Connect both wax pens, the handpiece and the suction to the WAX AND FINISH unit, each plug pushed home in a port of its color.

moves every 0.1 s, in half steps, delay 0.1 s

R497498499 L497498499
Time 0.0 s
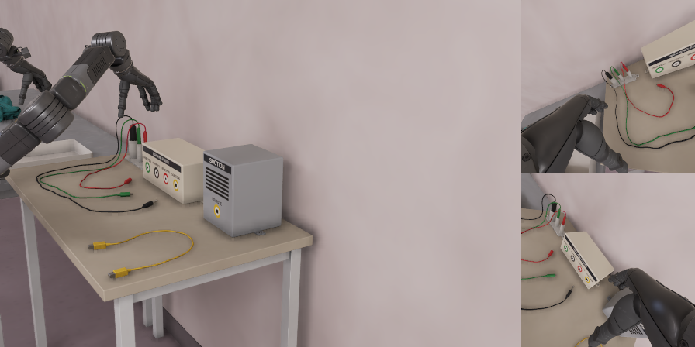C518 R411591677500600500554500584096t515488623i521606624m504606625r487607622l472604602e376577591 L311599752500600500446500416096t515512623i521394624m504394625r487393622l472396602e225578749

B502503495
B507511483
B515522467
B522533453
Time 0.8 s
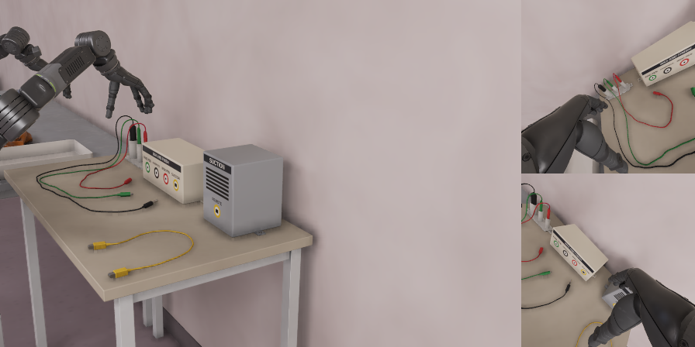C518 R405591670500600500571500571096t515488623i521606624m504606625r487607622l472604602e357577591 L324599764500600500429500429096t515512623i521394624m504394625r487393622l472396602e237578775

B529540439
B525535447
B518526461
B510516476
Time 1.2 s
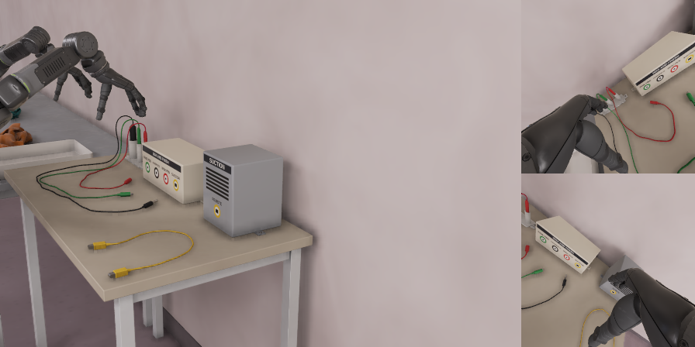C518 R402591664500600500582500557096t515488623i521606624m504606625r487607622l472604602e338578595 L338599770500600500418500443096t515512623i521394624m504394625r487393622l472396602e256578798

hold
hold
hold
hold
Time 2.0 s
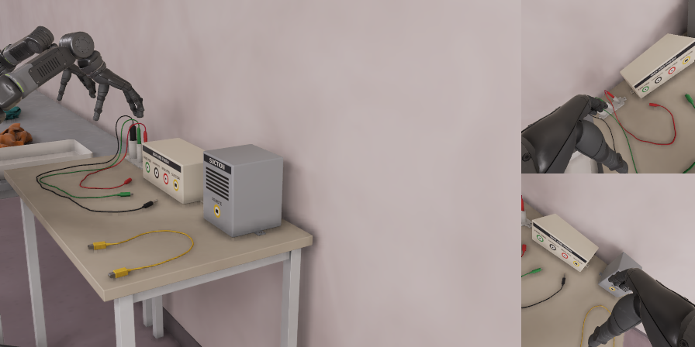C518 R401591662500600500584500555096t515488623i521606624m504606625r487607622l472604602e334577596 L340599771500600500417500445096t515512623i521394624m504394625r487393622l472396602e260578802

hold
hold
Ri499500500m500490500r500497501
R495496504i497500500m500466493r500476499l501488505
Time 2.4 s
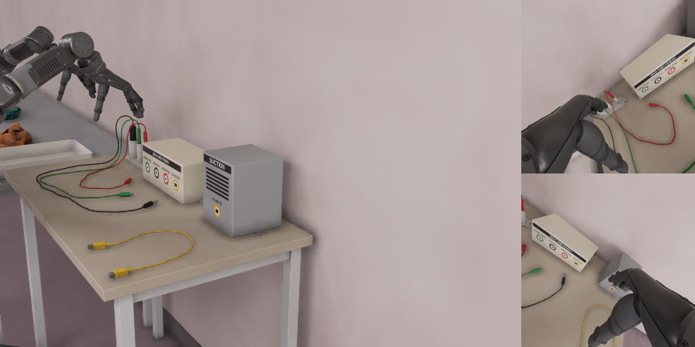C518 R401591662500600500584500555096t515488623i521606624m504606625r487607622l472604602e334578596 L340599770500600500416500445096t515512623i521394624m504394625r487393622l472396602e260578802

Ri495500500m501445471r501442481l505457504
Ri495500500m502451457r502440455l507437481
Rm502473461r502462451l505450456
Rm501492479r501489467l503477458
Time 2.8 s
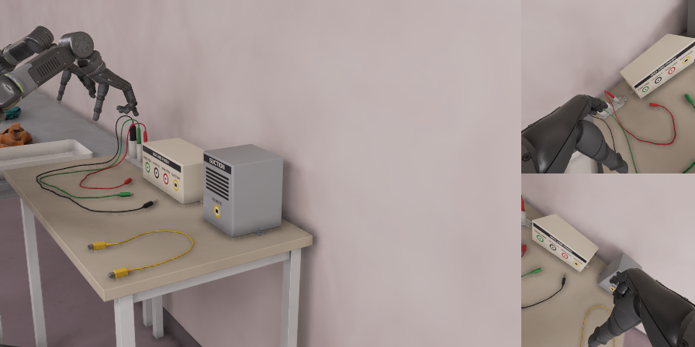C518 R400591662500600500584500555073t515488623i516605624m505547591r489544591l477548597e334577596 L340599770500600500416500445096t515512623i521394624m504394625r487393622l472396602e260578802

Rm501498493r501499488
Rm500499495l500501491
Rr501500498l500501496
R497498499m500500497r500500498l500501497
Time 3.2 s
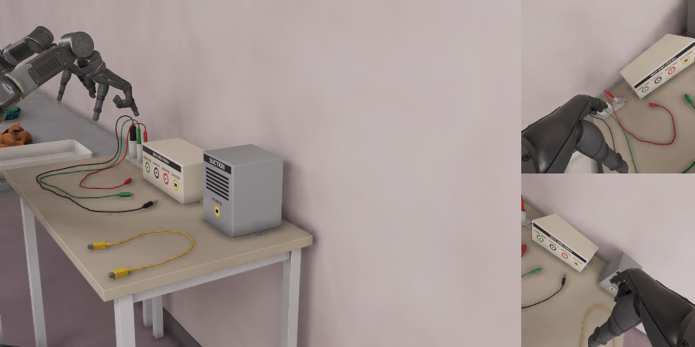C518 R400591662500600500584500555072t515488623i515605624m506543576r490540570l478538562e334577596 L340599770500600500416500445096t515512623i521394624m504394625r487393622l472396602e260578802

R499500494500502500500r500500496
R501504487503506501500
R502508475503510503500r500500498
R504512465506514504500e491516480
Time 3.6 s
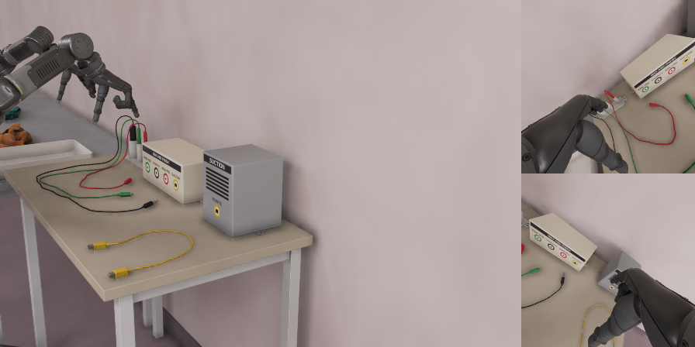C518 R401592660499600501585500553072t515488623i515605624m506543574r490540566l478539560e334578595 L340599770500600500416500445096t515512623i521394624m504394625r487393622l472396602e260578802

R506518455506518504500e487520475
R508524450509522505500e486528469 L496498502
R508532446510524507500e490536467
R508540446511524510500e491542467
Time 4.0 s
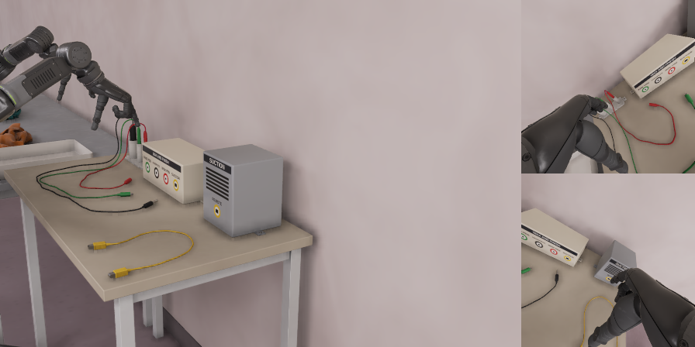C518 R403597650496600508592500540072t515488623i515605624m506544574r490540566l478539560e332583590 L340599770500600500416500445096t515512623i521394624m504394625r487393622l472396602e260578802

R508550446512526512500e494550468
R507556453514526511500e494556468
R508564464515524513500e498560472
R506572475516524515500e503566477
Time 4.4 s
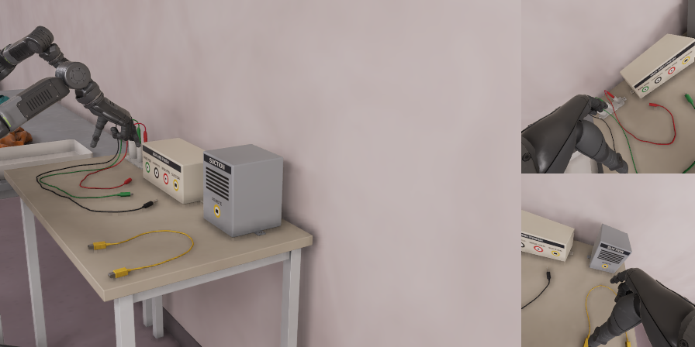C518 R405610639490597521598506521072t515488623i515605624m506544574r490540566l478539560e330597582 L340599770500600500416500445096t515512623i521394624m504394625r487393622l472396602e260578802

R507576490514522516500e510570484
R506580508514518516500
R505578526514516516500e525568502
R504576547514514516500e530568508
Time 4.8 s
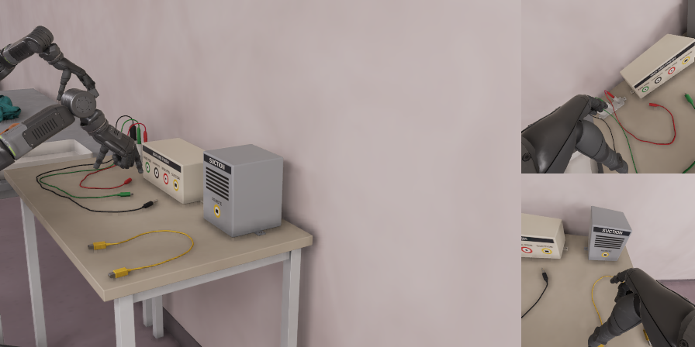C518 R406625639483593532599515509072t515488623i515605624m506544574r490540566l478539560e332608579 L340599770500600500416500445096t515512623i521394624m504394625r487393622l472396602e260578802

R500570564511510515500e540562519
R498560582508504514500e546560530
R494550593507502510500e550552537
R491536605505500506500e551536545
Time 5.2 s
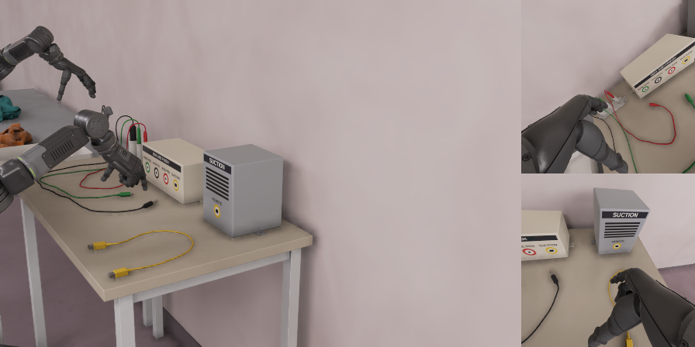C518 R406639654476588541597524505072t515488623i515605624m506544574r490540566l478539560e340622583 L340599770500600500416500445096t515512623i521394624m504394625r487393622l472396602e260578802

R484528610502498504500e551530549
R480514615500496500500e552514556
R476506612498496496500e547504556
R472496607497496493500e546492558
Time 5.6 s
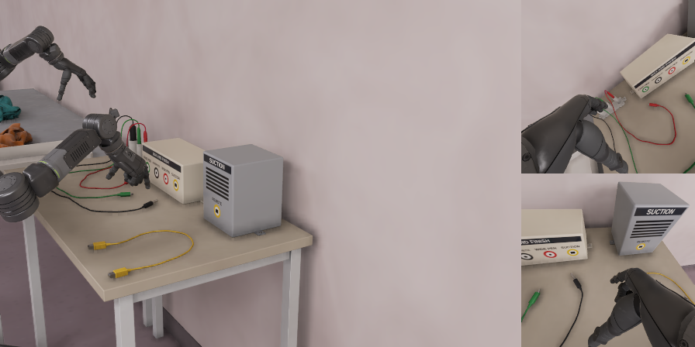C518 R403645677473587541596526507072t515488623i515605624m506544574r490540566l478539560e351628594 L340599770500600500416500445096t515512623i521394624m504394625r487393622l472396602e260578802

R467490603496494491500e542484560
R466486594495494489500e538480555
R468482585494496487500e532472551
R468482574493496485500e528468551
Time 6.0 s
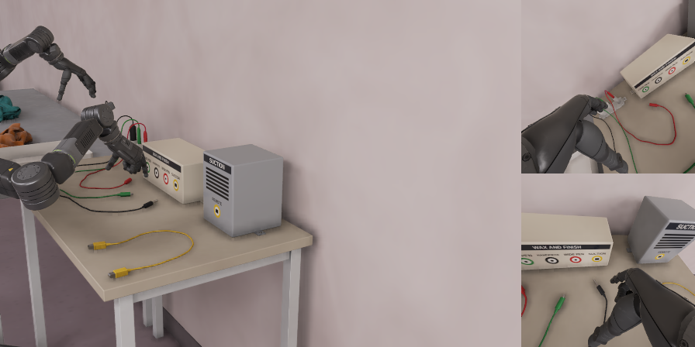C518 R398643698478590537598520510072t515488623i515605624m506544574r490540566l478539560e360625606 L340599770500600500416500445096t515512623i521394624m504394625r487393622l472396602e260578802

R468478565494496483500e521462546
R470482555495498485500e516464541
R475482546495498485500e513466538
R478484539496498486500e510470531
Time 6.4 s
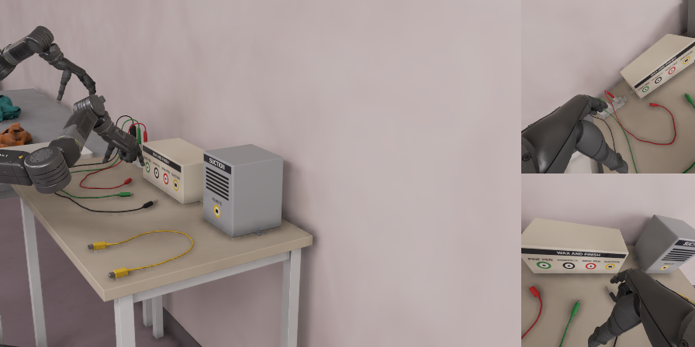C518 R393640711488594533599509511072t515488623i515605624m506544574r490540566l478539560e365618616 L340599770500600500416500445096t515512623i521394624m504394625r487393622l472396602e260578802

R481484531497500488500e506472524
R486488522498500490500e504478518
R489490514499500492500e502484514
R493494508498500496500e501488506
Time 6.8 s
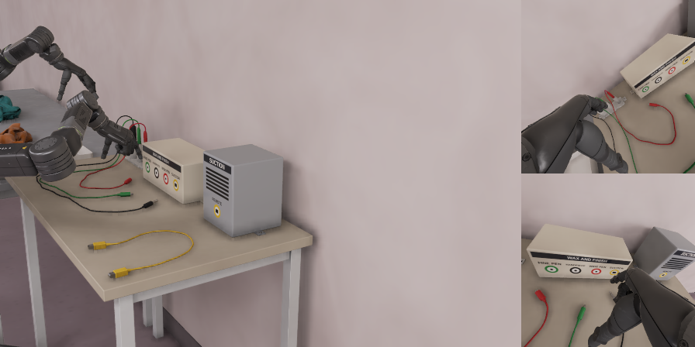C518 R390637717496595530599501511072t515488623i515605624m506544574r490540566l478539560e367611623 L340599770500600500416500445096t515512623i521394624m504394625r487393622l472396602e260578802

Re501494506
R496496502
hold
hold
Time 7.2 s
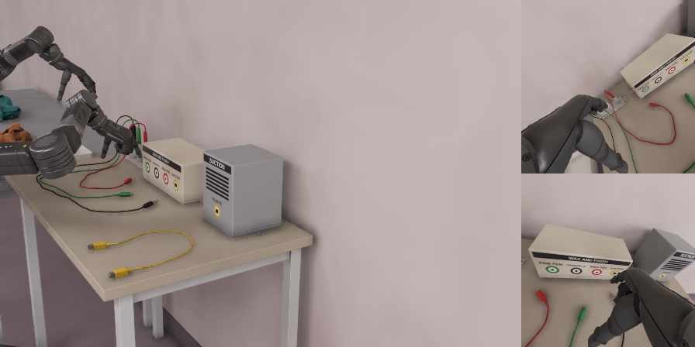C518 R389637718496595530599500511072t515488623i515605624m506544574r490540566l478539560e367611623 L340599770500600500416500445096t515512623i521394624m504394625r487393622l472396602e260578802

hold
hold
hold
R496496500
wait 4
R493510514504506500500t500502501i500492502
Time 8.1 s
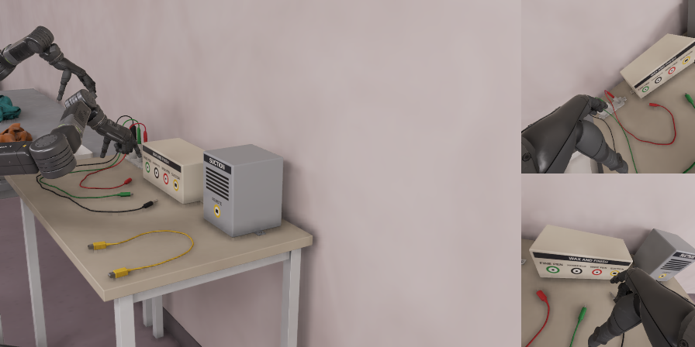C518 R389637717496595530599500511072t515488623i515605624m506544574r490540566l478539560e367610623 L340599770500600500416500445096t515512623i521394624m504394625r487393622l472396602e260578802

R488524532509512500500t500507502i500487502
R486540550509514500500t500512501i500484497
R483548560508514499500t500513501i500488494
R480556568510516498500i500489487
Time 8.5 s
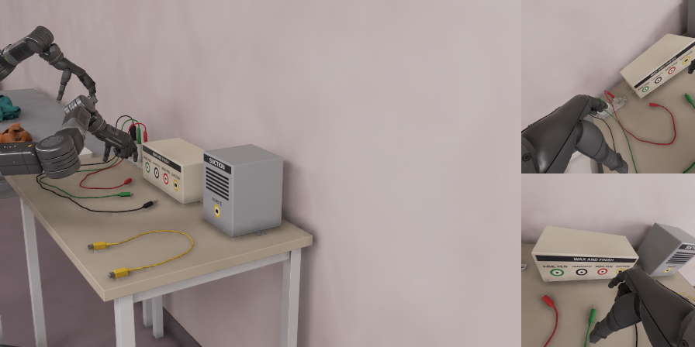C518 R387643725498594535600500503055t515496625i515589624m506544574r490540566l478539560e368612628 L340599770500600500416500445096t515512623i521394624m504394625r487393622l472396602e260578802

R480558573511516500500i501490485
R480558573511514500500t500502497i500496493
R479558571511514500500t500506492i500498495
R481554566510514498500t500511483
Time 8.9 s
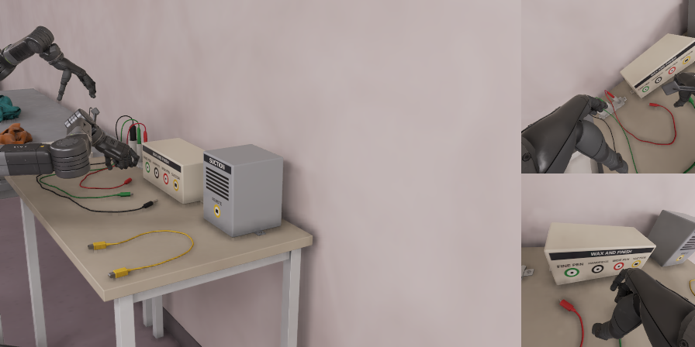C518 R384656741503591541600500492042t515504624i516579610m506544574r490540566l478539560e371617643 L340599771500600500416500445096t515512623i521394624m504394625r487393622l472396602e260578802

R484546556510516498500t501512489i500498499
R486534542510516498500t501513500i502490496m500500498r500501498l500500498
R488524527510514498500t499497502i500500499m499500500r500501500l501500500
R494512516506510499500t499499496i500501499m500500501
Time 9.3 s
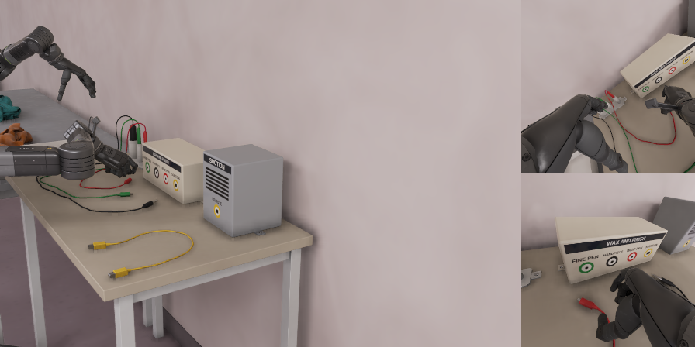C518 R381665752509588547598500481024t516519615i517573607m506544573r490540565l478539559e371624657 L340599771500600500416500445096t515512623i521394624m504394625r487393622l472396602e260578802

R496504506t500497491i499506501m500500501r500500501l500500501
R498500501502502499500
hold
hold
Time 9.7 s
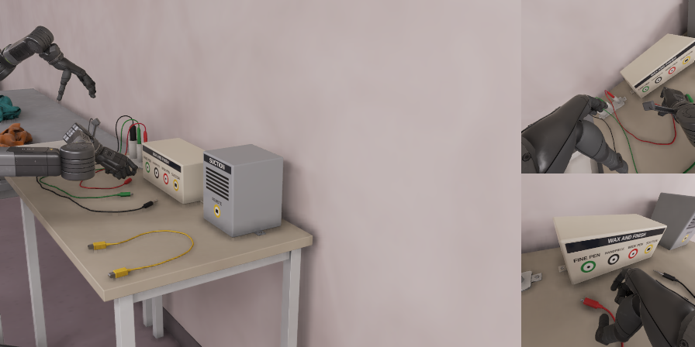C518 R381666754511587549597500478029t516516607i516578607m506544574r490541566l479539560e371625660 L340599771500600500416500445096t515512623i521394624m504394625r487393622l472396602e260578802

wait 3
R499496498
R501496497
hold
hold
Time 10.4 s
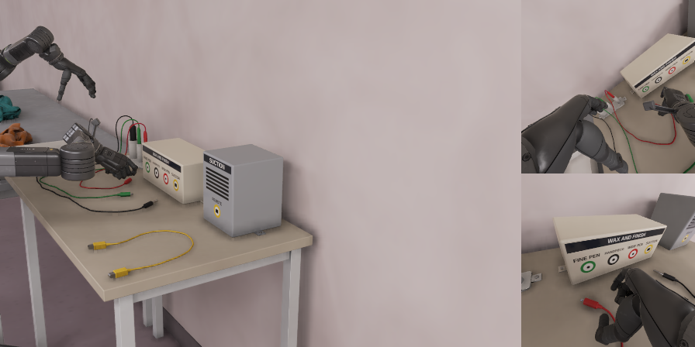C518 R381666753511587549598500478029t516516607i516578607m506544574r490541566l478539560e371625660 L340599771500600500416500445096t515512623i521394624m504394625r487393622l472396602e260578802

hold
R502510510t500505500i500495501
R505522522
R508532527500498500500i501495500
R507534525t501503500i501495500
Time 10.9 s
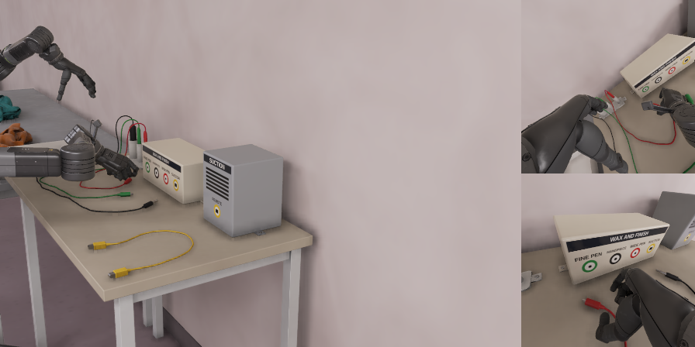C518 R382668756511587549598500478024t516519607i516575608m506544574r490541566l478539560e371627661 L340599770500600500416500445096t515512623i521394624m504394625r487393622l472396602e260578802

R504530518i501495500
R500524511500500500500i500495500
R500516504t500501500i500495500
R499510503t500503500i500495500
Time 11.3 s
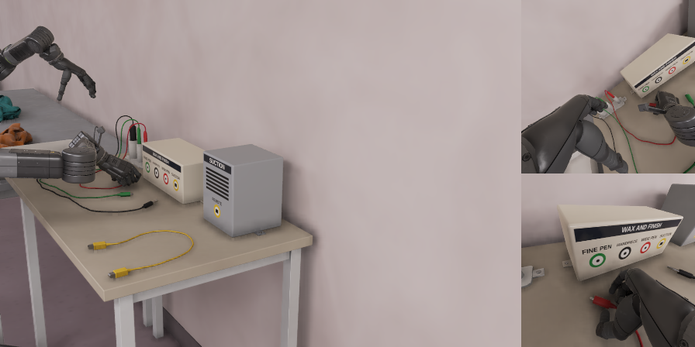C518 R384676760511587549598500479018t517523607i517568608m506544574r490541566l478539560e370630665 L340599771500600500416500445096t515512623i521394624m504394625r487393622l472396602e260578802

Rt500504500i500495500
R500500500t501504500i501495500
Rt501504500i501495500
Rt501504500i501495500
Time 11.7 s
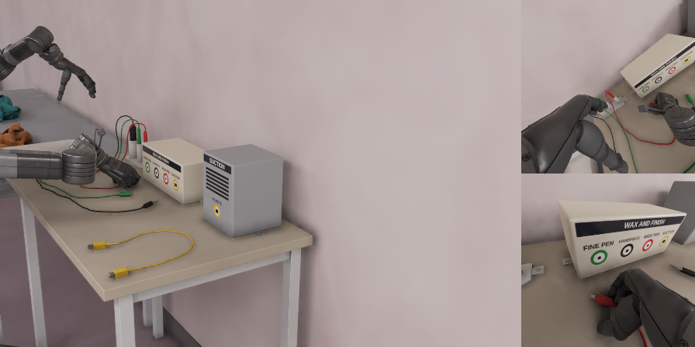C518 R384677761511587549598500479012t517526607i518563608m506543574r490541566l478539560e370631665 L340599771500600500416500445096t515512623i521394624m504394625r487393622l472396602e260578802

R497498499t500504500i500495500
Rt500504500i501495500
Ri501494500
Rt500501498i500498498
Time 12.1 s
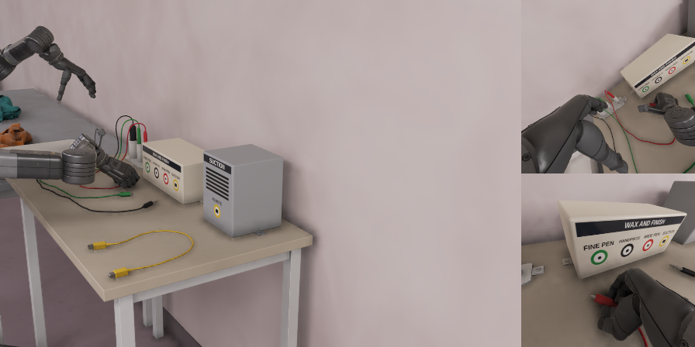C518 R384677761511587549598500479005t518530607i518558609m506543574r490541566l478539560e369631666 L340599771500600500416500445096t515512623i521394624m504394625r487393622l472396602e260578802

Rt500503497i500496496m500500497r500500497l501500498
Rt500505497i500496496
Rt500504498m500500497r500500497l501500497
Rt500504498i501494497m500500497r500500497l501500497
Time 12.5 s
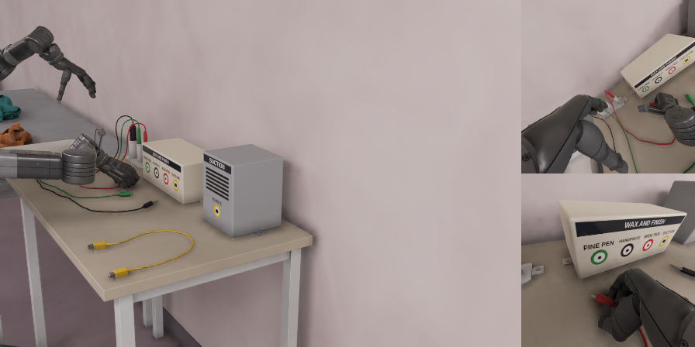C518 R384677761511587549598500479003t518532606i518558608m506544572r490540564l479539558e369631666 L340599771500600500416500445096t515512623i521394624m504394625r487393622l472396602e260578802

R499496498m500500497
R500488496m500500497r500500497l500500498
R501478493i501493497m500500497r500500497l500500498
R503464488500508500500
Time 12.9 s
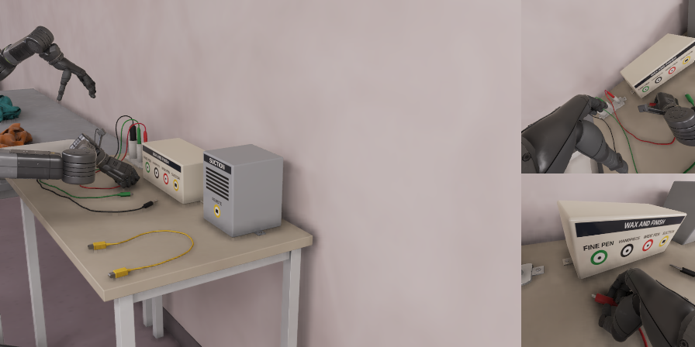C518 R384676760511587549598500479003t518533606i518558608m506544569r491540561l479539555e370631665 L340599771500600500416500445096t515512623i521394624m504394625r487393622l472396602e260578802

R505452482500516500500m500500497r499501497l500501498
R511446471500524500500
R518452461500530500500m500500497l500501498
R525466454500532500500
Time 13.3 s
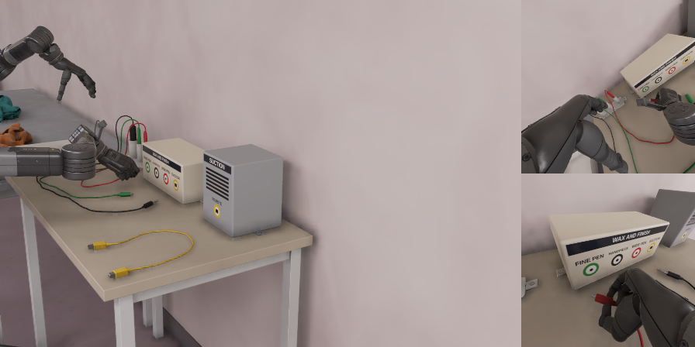C518 R386666755517587547594500466003t518533606i518558608m506544565r490541558l479540553e370625664 L340599771500600500416500445096t515512623i521394624m504394625r487393622l472396602e260578802

R530478449500532500500m500501498r500501499l500501499
R533492446500532500500e503486483
R533498443500534500500e503474481
R533500443499534498500r500501499l500501499e502472484
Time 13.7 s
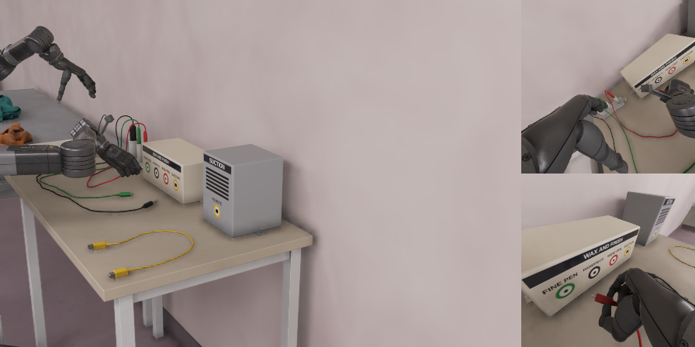C518 R392663746526587543585500448003t518533606i518558608m506544563r490542557l478541551e371623662 L340599771500600500416500445096t515512623i521394624m504394625r487393622l472396602e260578802

R534500445499532498500e502474484
R536502449498532501500e501482488
R539502451498532501500e500482491
R539502460500528500500e499482498
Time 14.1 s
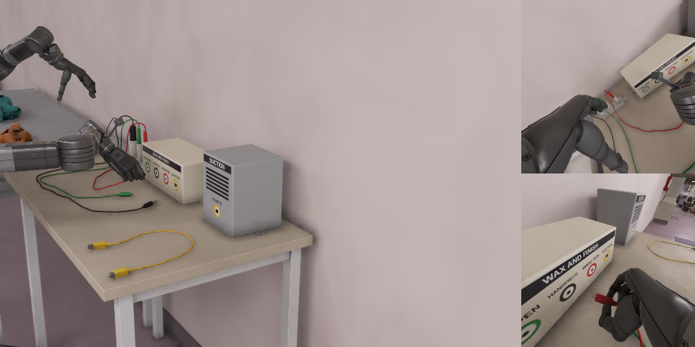C518 R401664733537587534568500427003t518533606i518558608m506545563r490542556l478542551e371617658 L340599771500600500416500445096t515512623i521394624m504394625r487393622l472396602e260578802

R536500473500524500500e498486501
R528500485500516500500
R521500493500508500500
R512502497500504500500
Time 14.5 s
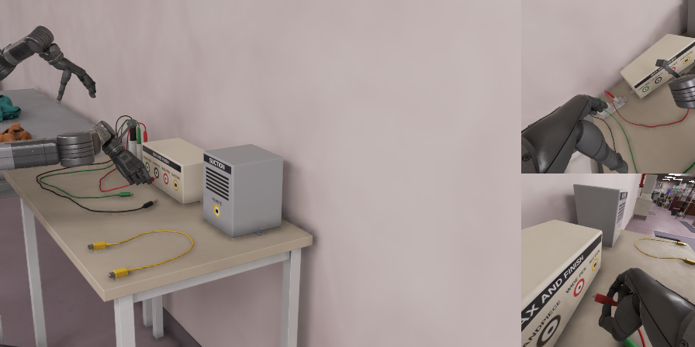C518 R408664728541587528557500418003t518533606i518558608m506545563r490543556l478542551e371615658 L340599770500600500416500445096t515512623i521394624m504394625r487393622l472396602e260578802

R507500497
R502498499
hold
hold
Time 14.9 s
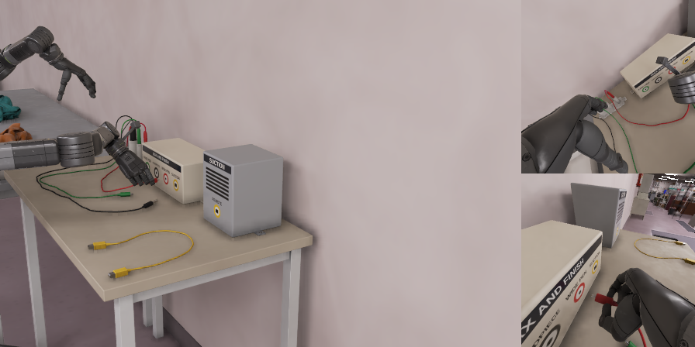C518 R410665727541587527555500417003t518533606i518558608m506545563r490543556l478542551e371616658 L340599771500600500416500445096t515512623i521394624m504394625r487393622l472396602e260578802

hold
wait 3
R507498506
R514498511
R516498515500502500500
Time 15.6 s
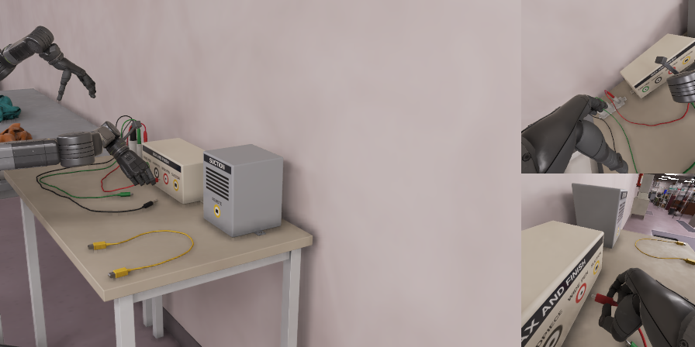C518 R412665728541587528555500417003t518533606i518558608m506545563r490543556l478542551e371616659 L340599770500600500416500445096t515512623i521394624m504394625r487393622l472396602e260578802

R515496513
R511496510
R508496507
R504498505
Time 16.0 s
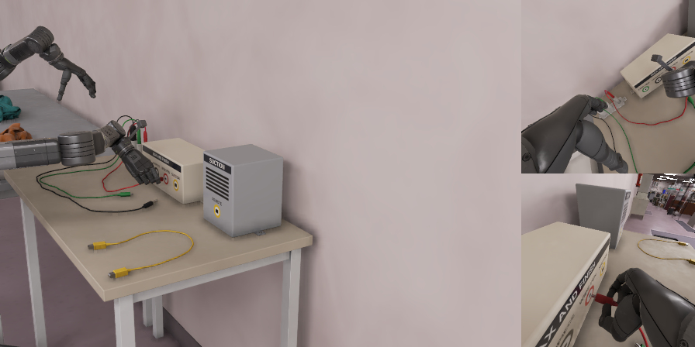C518 R415665731542587527555500416003t518533606i518558608m506545563r490543556l478542551e370616662 L340599771500600500416500445096t515512623i521394624m504394625r487393622l472396602e260578802

R503498503
R503498501
hold
hold
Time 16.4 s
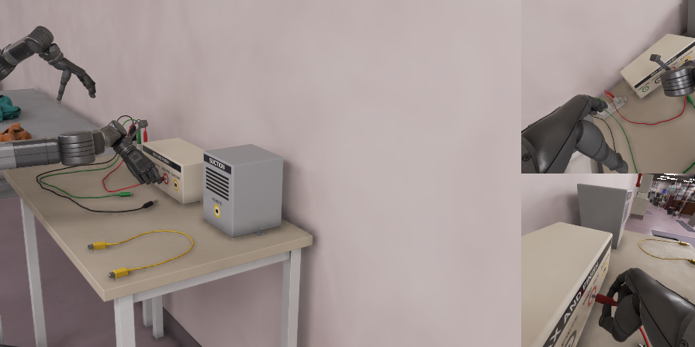C518 R416665731542587527555500416003t518533606i518558608m506545563r490543556l478542551e370616663 L340599770500600500416500445096t515512623i521394624m504394625r487393622l472396602e260578802

Rt501507496i503487492m500500501r500500501l501499501
Rt501515492i504481487m500500502
R501496502t502519489i505478484m500500501
R503496503
R504496505t503520489m500500499r500501499l500501500
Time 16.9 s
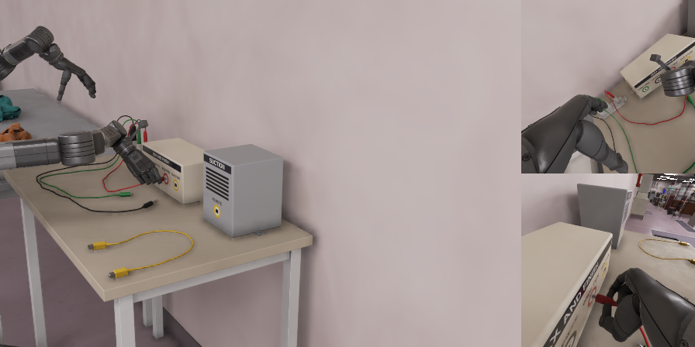C518 R416665731542587527554500416002t517533606i519557608m506545564r490542557l478541552e370616663 L340599770500600500416500445096t515512623i521394624m504394625r487393622l472396602e260578802

R506496508
R507496510i505478484
R505496511
R505496511
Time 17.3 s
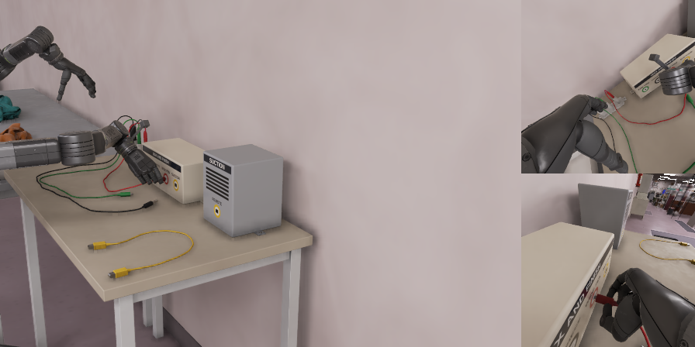C518 R417665732542587527554500416002t517534606i518557608m506545563r490543556l478542551e370616664 L340599770500600500416500445096t515512623i521394624m504394625r487393622l472396602e260578802

R508496512
R508496514
R508496514
hold
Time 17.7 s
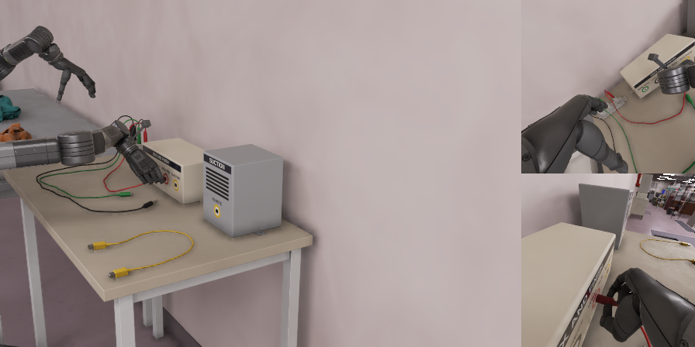C518 R418665732542587527554500416002t516534606i518557608m506545563r490543556l478542551e370616665 L340599770500600500416500445096t515512623i521394624m504394625r487393622l472396602e260578802

hold
hold
R501494506
R498494501
